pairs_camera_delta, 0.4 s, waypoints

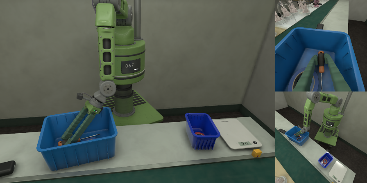R -332 233 839, -60 79 8, -55 -49 68, 31. Camera 1407, 1 -88 -48

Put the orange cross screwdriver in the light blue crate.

position x=-1 y=+6 z=+3 rotation rx=+0.0 ry=+0.1 rz=-0.2 grip=-10
